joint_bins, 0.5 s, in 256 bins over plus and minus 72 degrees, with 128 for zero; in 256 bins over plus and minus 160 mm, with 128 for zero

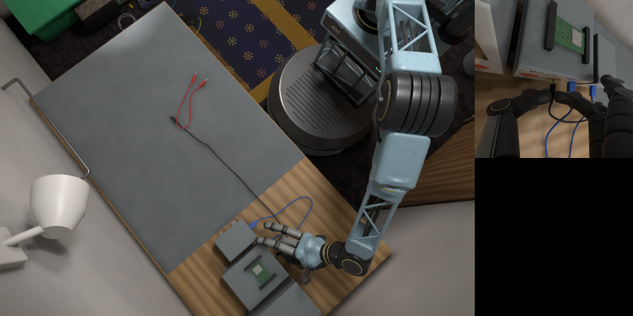R joints -33 58 9 87 111 -52 -8, 780 352 49, 50 -43 -75, 1 -87 50, 3, tips 0 -16 161, 30 95 176, 0 10 161, -30 95 176. Torso joints 474. Camera 831 188 1207, -13 -14 -98, -74 67 0

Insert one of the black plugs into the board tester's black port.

129 129 128 126 128 128 126 0 128 128 128 128 128 128 128 128 128 128 128 128 128
